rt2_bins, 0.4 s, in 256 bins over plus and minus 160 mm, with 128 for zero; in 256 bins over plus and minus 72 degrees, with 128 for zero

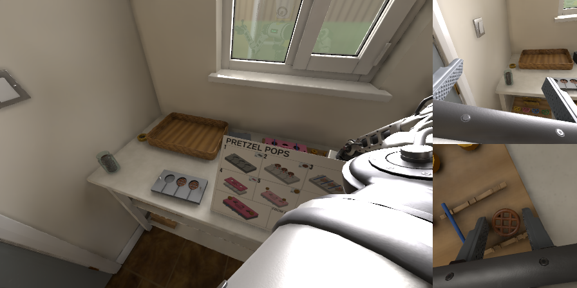R 134 -739 24, 11 -31 -95, -93 -35 0, 47. L 339 423 423, 77 -63 -7, -61 -71 -35, 110. Base. Head -36 42. Camera 108 -49 574, 60 -44 -67, -59 -81 0

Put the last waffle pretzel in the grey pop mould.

0 128 128 128 128 128 128 171 128 128 128 128 128 128 0 128 128 128 128 128
